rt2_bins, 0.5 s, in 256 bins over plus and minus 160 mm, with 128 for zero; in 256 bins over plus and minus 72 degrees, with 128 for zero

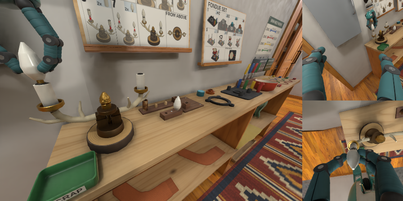R 478 54 1054, 0 1 -100, -14 -99 -1, 23, tips 0 -21 145, 12 19 146, -12 20 146. L 169 443 1155, 88 -43 -20, -47 -78 -41, 126, tips 0 75 145, 12 -74 147, -12 -74 147. Base. Head -29 25. Camera 189 -45 1072, 79 -45 -42, -49 -87 0

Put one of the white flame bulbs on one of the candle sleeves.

0 129 128 128 127 128 22 239 128 128 128 128 128 128 128 128 128 128 128 128 128 128 128 0 128 128 128 128 128 128 128 128 128 128 128 128 128 128
